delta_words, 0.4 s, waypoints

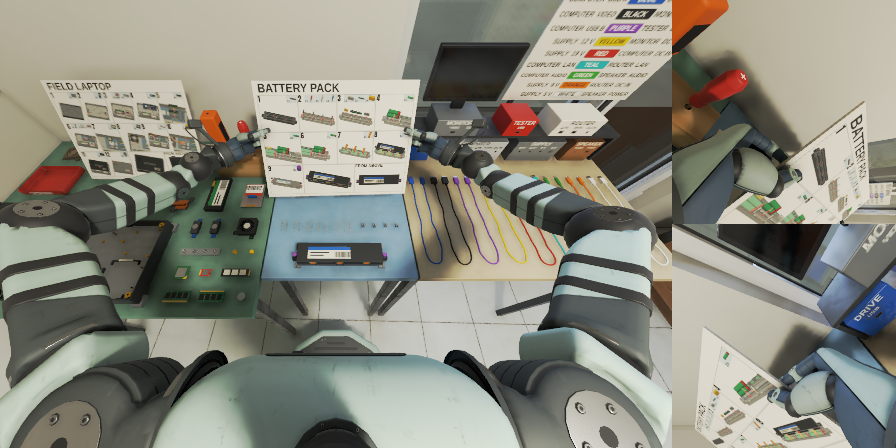R 195 390 545, -94 -31 16, -2 50 86, 0, tips 13 34 104, 14 42 105, 5 38 53, -8 36 47. L -185 384 534, 94 -29 19, 3 -50 -87, 0, tips 13 -30 104, 15 -38 103, 5 -39 54, -9 -37 47. Base. Head 0 58. Camera 609, 0 85 53, 100 0 0

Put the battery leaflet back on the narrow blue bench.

R left 6 down 26 near 1 ccw 1 open 1t503533480i507467477m500500500r500499501 L right 5 down 27 near 1 tipaway 0t505466481i505523484m500501500r500500500 B500500500
